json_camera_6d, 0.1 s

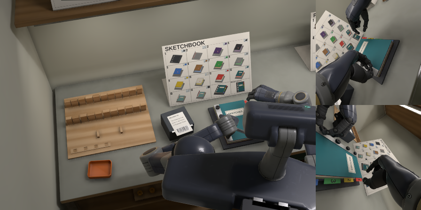R 430 -18 1707, -28 17 95, -87 -45 -17, 9, tips 15 30 124, 15 64 126, 6 44 74, -10 40 66, -21 39 60. L 312 127 1634, -2 61 80, -40 72 -56, 12, tips 15 -33 124, 24 -60 125, 6 -61 125, -10 -43 56, -22 -41 51. Base. Camera 1422, -4 -63 -77
{"right": {"position": [0.430, -0.018, 1.707], "rotation": [-0.399, 0.874, -0.277, -0.875, -0.453, -0.172], "gripper": 0.009, "thumb": [0.015, 0.030, 0.124], "index": [0.015, 0.064, 0.126], "middle": [0.006, 0.044, 0.074], "ring": [-0.010, 0.040, 0.066], "little": [-0.021, 0.039, 0.060]}, "left": {"position": [0.312, 0.127, 1.634], "rotation": [0.916, 0.332, -0.227, -0.402, 0.723, -0.562], "gripper": 0.012, "thumb": [0.015, -0.033, 0.124], "index": [0.024, -0.060, 0.125], "middle": [0.006, -0.061, 0.125], "ring": [-0.010, -0.043, 0.056], "little": [-0.022, -0.041, 0.051]}, "base": [0.000, 0.000, 0.000]}

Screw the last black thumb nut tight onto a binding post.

{"right": {"position": [0.430, -0.018, 1.707], "rotation": [-0.399, 0.874, -0.277, -0.875, -0.453, -0.172], "gripper": 0.009, "thumb": [0.015, 0.030, 0.124], "index": [0.016, 0.064, 0.126], "middle": [0.006, 0.044, 0.074], "ring": [-0.010, 0.040, 0.066], "little": [-0.021, 0.039, 0.060]}, "left": {"position": [0.312, 0.129, 1.637], "rotation": [0.916, 0.332, -0.226, -0.401, 0.723, -0.562], "gripper": 0.000, "thumb": [0.015, -0.043, 0.121], "index": [0.023, -0.056, 0.123], "middle": [0.006, -0.056, 0.123], "ring": [-0.011, -0.043, 0.056], "little": [-0.021, -0.041, 0.051]}, "base": [0.000, 0.000, 0.000]}
